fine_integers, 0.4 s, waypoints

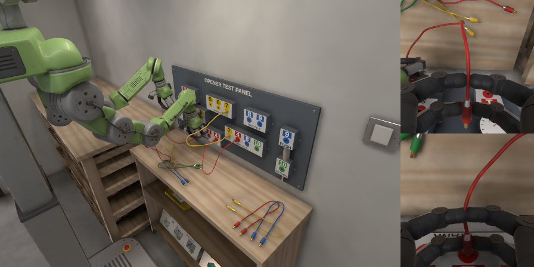R 642 -20 109, 21 0 -98, -3 100 0, 0, tips 18 -5 128, 18 4 129, -18 11 128, -18 -11 128. L 579 128 254, 23 0 -97, -2 100 0, 0, tips 18 8 130, 18 -7 130, -18 -11 129, -18 12 129. Base. Camera -58 -906 805, 54 67 -51, 75 -65 -6
64188,-1972,10920,-432,29302,17,0,1843,-464,12773,1842,435,12856,-1842,1057,12819,-1842,-1082,12791,57923,12826,25441,-235,29127,21,0,1810,810,13006,1842,-693,13016,-1842,-1139,12919,-1842,1164,12942,0,0,0

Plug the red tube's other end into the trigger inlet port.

65752,-2005,11471,-473,29294,24,93,1821,1474,11180,1842,-2548,9932,-1842,-2046,10227,-1842,2031,10176,58235,12840,25263,-330,29207,52,0,1812,-216,12397,1842,897,11992,-1842,249,12115,-1842,-245,12119,15,21,3
